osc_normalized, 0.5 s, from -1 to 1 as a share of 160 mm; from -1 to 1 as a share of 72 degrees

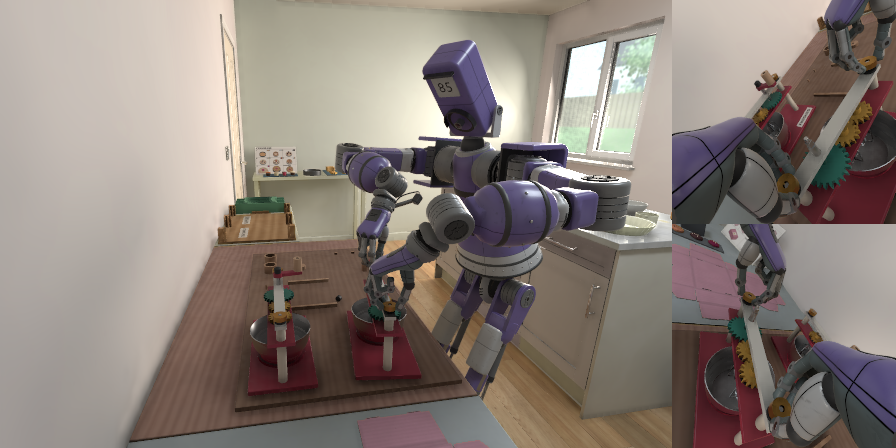R 445 88 181, -1 1 -100, 88 47 0, 18, tips 14 30 124, 24 63 125, 5 63 125, -10 42 57. L 532 302 180, -1 0 -100, -65 76 1, 18, tips 16 -30 124, 24 -63 125, 6 -64 125, -10 -42 56. Base. Camera 913 870 542, -40 -88 -28, -91 41 0

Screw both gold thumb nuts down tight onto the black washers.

[-0.001, 0.000, 0.001, 0.000, -0.001, -0.447, 0.93, 0.000, 0.000, 0.000, 0.000, 0.000, 0.000, 0.000, 0.000, 0.000, 0.000, 0.011, -0.009, 0.004, -0.002, 0.000, -0.003, 0.001, -0.445, 0.92, 0.000, 0.000, 0.000, 0.000, 0.000, 0.000, 0.000, 0.000, 0.000, 0.000, 0.000, 0.000, 0.000, 0.000, 0.000]
